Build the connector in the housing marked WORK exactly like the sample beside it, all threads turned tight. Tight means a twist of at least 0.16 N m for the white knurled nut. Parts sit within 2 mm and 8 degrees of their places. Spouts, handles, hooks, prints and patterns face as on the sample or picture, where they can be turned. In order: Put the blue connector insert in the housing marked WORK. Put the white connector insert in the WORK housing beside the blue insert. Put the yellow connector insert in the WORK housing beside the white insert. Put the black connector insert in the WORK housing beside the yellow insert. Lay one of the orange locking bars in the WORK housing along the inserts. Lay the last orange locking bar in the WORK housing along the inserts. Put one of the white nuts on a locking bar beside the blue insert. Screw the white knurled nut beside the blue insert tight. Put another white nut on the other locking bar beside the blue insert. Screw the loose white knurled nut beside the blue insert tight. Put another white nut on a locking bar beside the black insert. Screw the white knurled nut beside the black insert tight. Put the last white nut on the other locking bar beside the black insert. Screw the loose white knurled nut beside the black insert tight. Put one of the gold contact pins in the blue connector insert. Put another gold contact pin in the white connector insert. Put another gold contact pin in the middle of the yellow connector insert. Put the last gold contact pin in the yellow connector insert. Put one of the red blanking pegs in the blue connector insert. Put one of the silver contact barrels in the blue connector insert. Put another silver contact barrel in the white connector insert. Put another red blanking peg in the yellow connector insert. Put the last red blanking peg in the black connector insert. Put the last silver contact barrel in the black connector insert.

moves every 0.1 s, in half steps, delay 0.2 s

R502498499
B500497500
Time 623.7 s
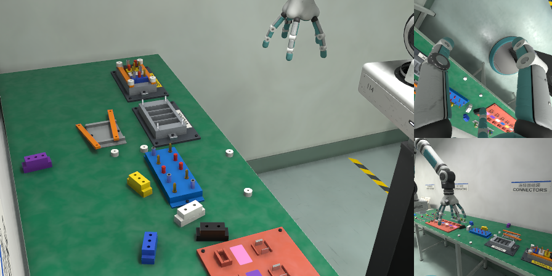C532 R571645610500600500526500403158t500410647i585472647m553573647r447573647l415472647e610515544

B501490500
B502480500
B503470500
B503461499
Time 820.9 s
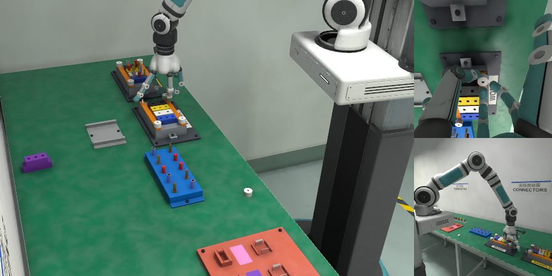C532 R472704642500600500584500445027t500478646i612463629m513517646r487518646l389465631e529560620

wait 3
R503500500
hold
hold
Rr499500500l498499498
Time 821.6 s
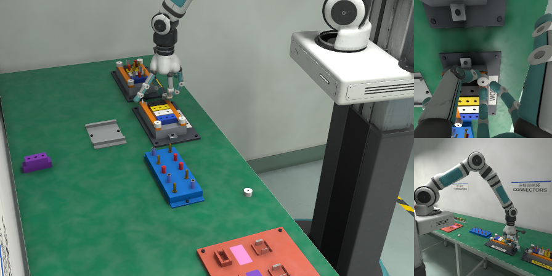C532 R472704642500600500583500445027t500478646i612463629m513517646r487518646l389465631e529560620

R500496500500504500500t500503500m498498500r501497500
R500496500500508500500t500504500m497497500r502496500
R503498500500514500500
R503498500500522500500t500504500m498496500r503496500
R502498499500542500500t500499500m498496500
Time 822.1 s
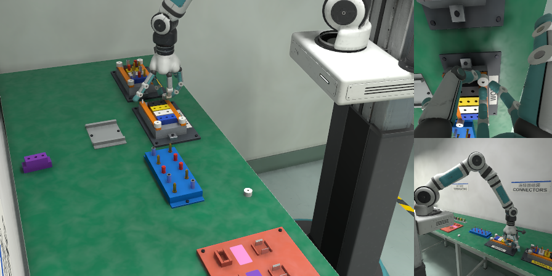C532 R472704642500600500582500442024t500481646i612463629m512516646r488516646l389464631e529560620

R502498499500564500500m501500500r501498500
R503500500500584500500t500504498i499501501m497498498r501497498
R503500500500598500500t500509496i497502503m495496496r503495496l502500502
R502498499500604500500t500512495i494502505m494493495r505492495l505501505
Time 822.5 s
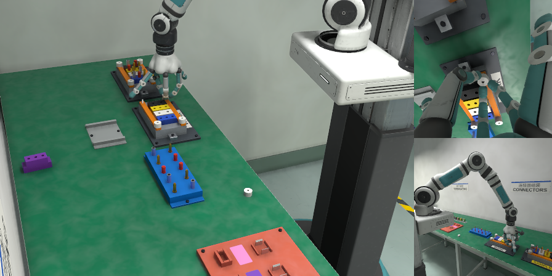C532 R472704642500600500560500420020t500481647i612463629m511514647r490514647l389464631e529560620

R502498499500604500500t500510495i494502505l508502506
R502498499500602500500i494502505l508503506
R502498499500602500500i494502505l505502504
R502498499500604500500i494502504l501501501
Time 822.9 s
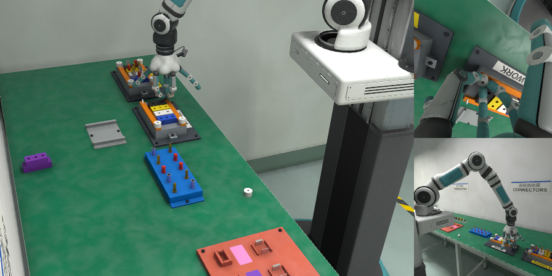C532 R472704642500600500487500401017t500483646i608465633m510513646r490514646l394465635e529560620

R503498500500604500500i494502504r505493495l499500499
R503498500500604500500i494502504
R502498499500604500500i493502504
R502498499500604500500i493502504l498499499
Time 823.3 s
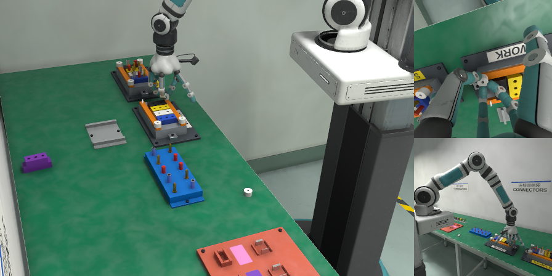C532 R472704642500600500421500439017t500483646i601467638m510513646r490514646l401468640e529560620

R503498500500604500500i494502504
R503498500500604500500i495502503
R502498499500604500500
R502498499500602500500
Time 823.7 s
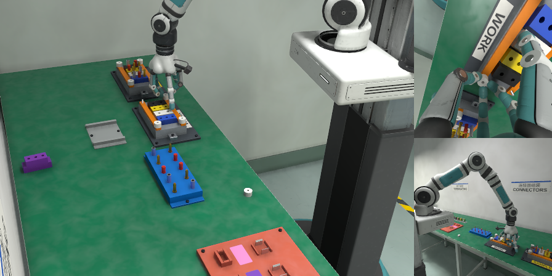C532 R472704642500600500401500514017t500484646i594470643m510513646r491514646l402468641e529560620

R502498499501602502500
R504498499501604502500
R503496500500604500500
R502498499500604500500
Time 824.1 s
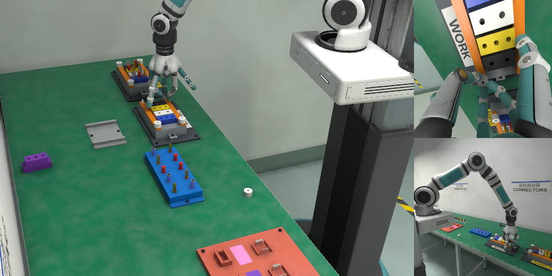C532 R472704642500600500440500580017t500484646i590471645m510513646r491514646l400468640e529560620

R502498499500604500500
R502496499500604500500
R502498499500604500500
R502498499501604502500
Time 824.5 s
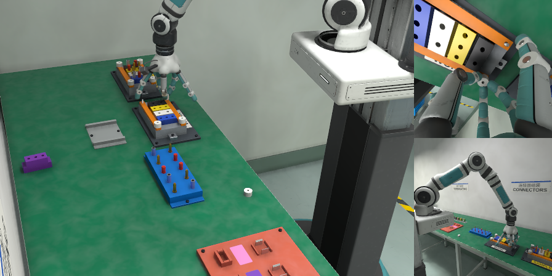C532 R472704642500600500515500599017t500484646i590471645m510513646r491514646l400468640e529560620

R503498500501604502500
R502498499500602500500
R502498499500602500500
R502496499500592500500
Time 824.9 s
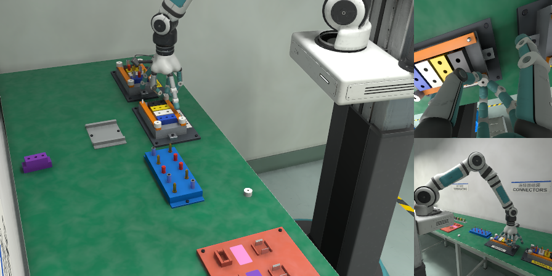C532 R472704642500600500581500559017t500484646i590471645m510513646r491514646l400468640e529560620

R503496498500576500500
R503498500501548502500
R502498499501520502500
hold
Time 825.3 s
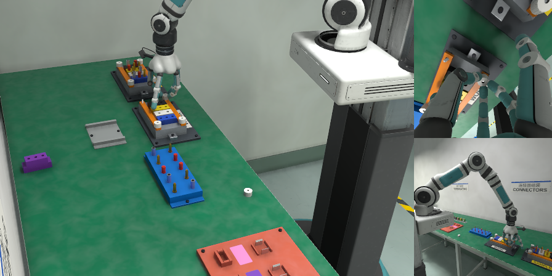C532 R472704642500600500600500494017t500484646i590471645m510513646r491514646l400468640e529560620

hold
R502496499500496500500t500507496i499500500m496495497r503495497
R502496499500492500500t500502499m499499499r501498499
R503496500500492500500t500499500i501500500m500501500r500501500
